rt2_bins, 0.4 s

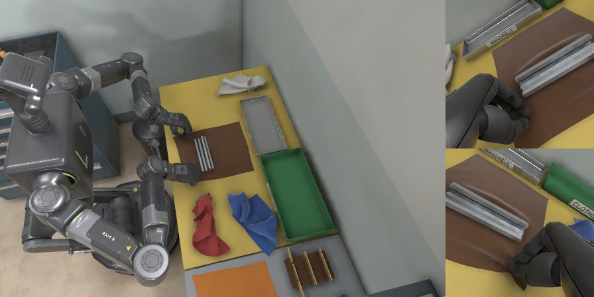R 417 -94 17, 1 16 -99, 100 -3 1, 0, tips 12 45 124, 21 45 124, 3 53 126, -13 47 122, -28 49 109. L 423 84 21, 1 -16 -99, -100 0 -1, 0, tips 14 -41 123, 23 -54 126, 4 -54 126, -13 -54 122, -28 -57 109. Base. Camera 488 -621 1037, 7 51 -86, 97 -23 -6

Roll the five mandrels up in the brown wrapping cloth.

0 128 128 128 128 128 128 255 128 128 128 128 128 128 128 128 128 128 128 128 128 128 128 123 128 129 134 123 132 186 128 133 128 127 123 127 129 123 127 127 121 128 129 124 127 128 128 128
